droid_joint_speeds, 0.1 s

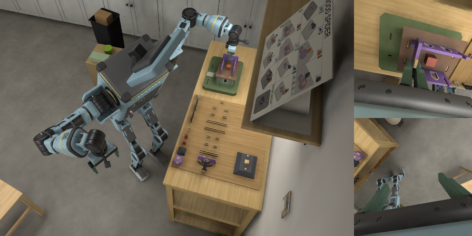R joints 170 77 -113 110 -66 115 -144, 356 -430 386, 1 1 -100, 0 -100 -1, 110. L joints 98 120 -79 102 97 -86 12, 201 677 188, 0 0 -100, 49 -87 0, 6. Torso joints 438. Base. Camera 1019 -601 1634, -41 38 -83, 69 72 -1

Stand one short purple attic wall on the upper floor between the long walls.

[0.00, 0.00, 0.00, 0.00, 0.00, 0.00, 0.00, 0.00, -0.02, -0.03, -0.19, -0.02, -0.03, 0.21, -0.02, 1.00, 0.000, 0.000, 0.000, 0.00]
